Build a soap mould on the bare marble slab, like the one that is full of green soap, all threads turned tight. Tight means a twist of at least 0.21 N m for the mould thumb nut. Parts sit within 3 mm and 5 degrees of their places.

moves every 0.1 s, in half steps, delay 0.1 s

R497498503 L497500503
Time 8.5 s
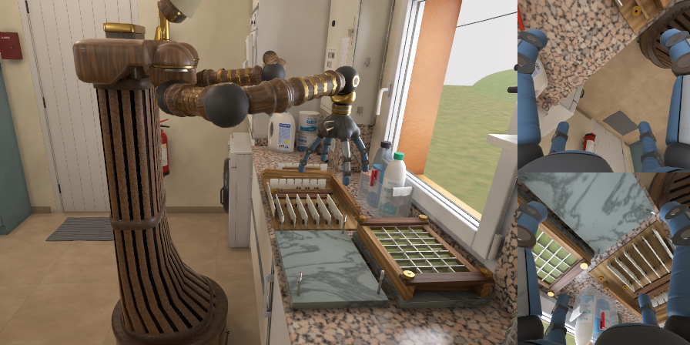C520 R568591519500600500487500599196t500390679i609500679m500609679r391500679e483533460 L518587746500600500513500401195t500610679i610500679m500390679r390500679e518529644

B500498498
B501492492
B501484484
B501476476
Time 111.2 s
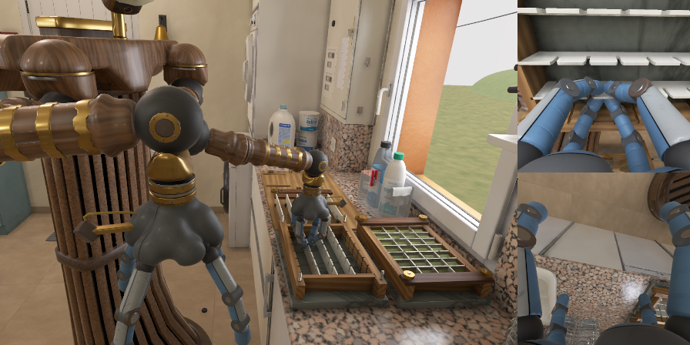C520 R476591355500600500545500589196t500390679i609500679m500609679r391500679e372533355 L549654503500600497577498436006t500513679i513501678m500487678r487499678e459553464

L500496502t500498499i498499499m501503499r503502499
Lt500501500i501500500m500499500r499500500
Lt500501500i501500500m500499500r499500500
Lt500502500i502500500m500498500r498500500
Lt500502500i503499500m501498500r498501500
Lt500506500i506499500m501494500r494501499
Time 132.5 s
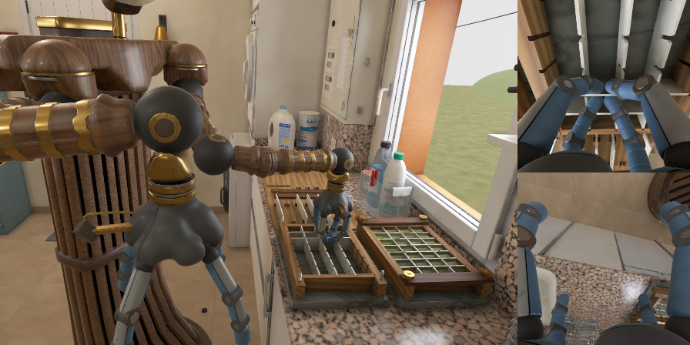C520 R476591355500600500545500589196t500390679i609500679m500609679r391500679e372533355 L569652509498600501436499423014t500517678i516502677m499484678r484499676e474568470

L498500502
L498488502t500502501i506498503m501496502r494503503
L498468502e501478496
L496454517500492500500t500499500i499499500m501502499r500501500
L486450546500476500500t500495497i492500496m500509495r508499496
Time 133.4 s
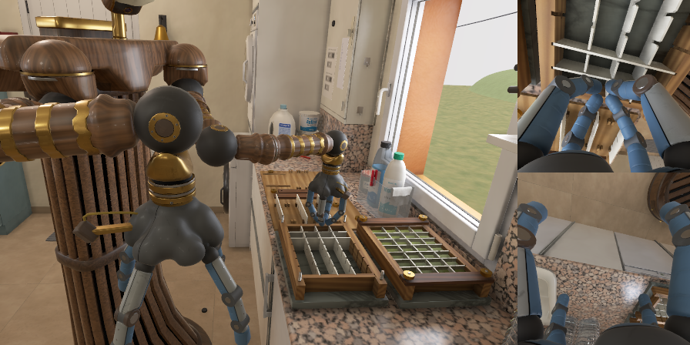C520 R476591355500600500545500589196t500390679i609500679m500609679r391500679e372533355 L565640523498600500462499407014t500518678i518500678m500483678r482500678e477561470

L469492606500426500500
L469492606502424500500
L469492608502424500500e549492524
L469492608502426500500e551490525
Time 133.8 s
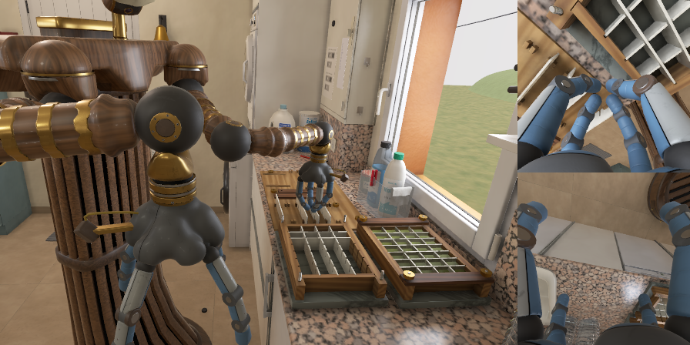C520 R476591355500600500545500589196t500390679i609500679m500609679r391500679e372533355 L558639546499600499519499402017t500518679i519500679m500482679r481500679e486559474

L470492601502430500500e552492529
L472492593502436500500e547494528
L479494577502450502500
L482496557502470502500
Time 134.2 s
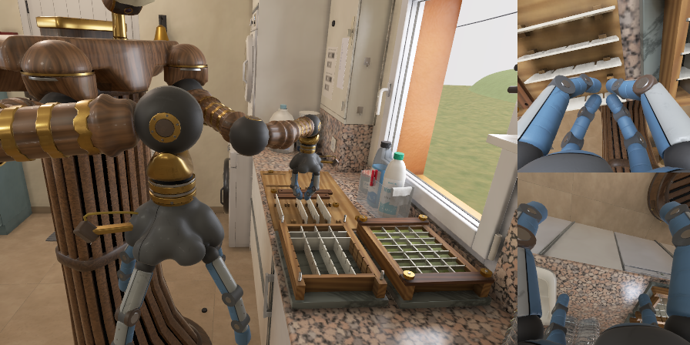C520 R476591355500600500545500589196t500390679i609500679m500609679r391500679e372533355 L552637568500600499566499425017t500518679i519500679m500481679r481500679e499556481

L488498536502488500500
L495498515
hold
hold
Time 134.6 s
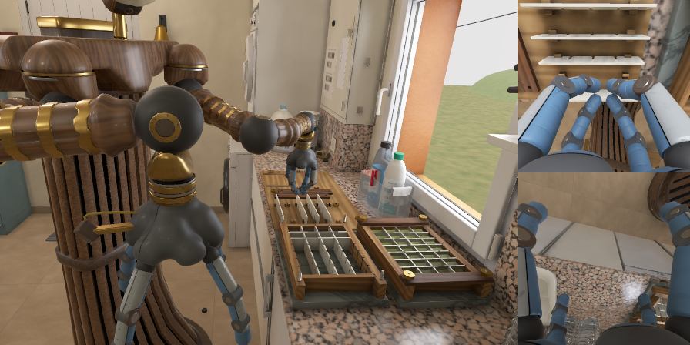C520 R476591355500600500545500589196t500390679i609500679m500609679r391500679e372533355 L550637576500600500576500435017t500518679i519500679m500481679r481500679e504556484

L498500502
L505510505t500503500i502500500m500498500r498500500
L517526504
L526546504t500502500
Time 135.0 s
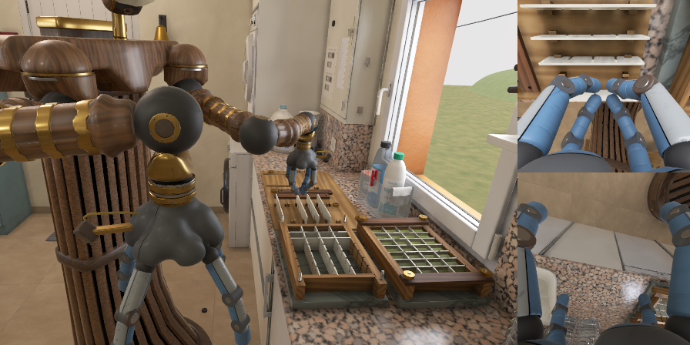C520 R476591355500600500545500589196t500390679i609500679m500609679r391500679e372533355 L550637576500600500576500435018t500519679i519500679m500481679r481500679e504557484

L524562505
L515562505e504530509
L505550503
L500538502
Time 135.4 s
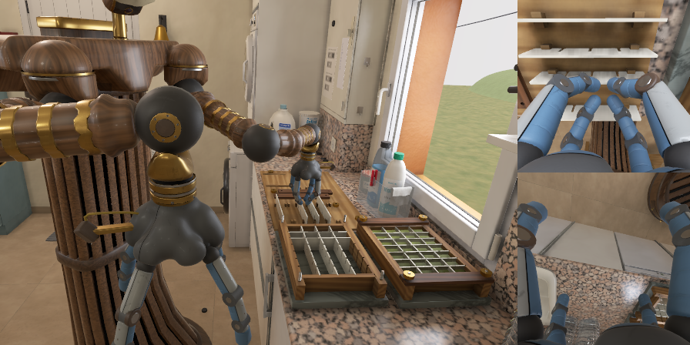C520 R476591355500600500545500589196t500390679i609500679m500609679r391500679e372533355 L555649576500600500576501435022t500521679i520500679m500480679r480500679e506564487

L498530502
L498522502
hold
L498502502
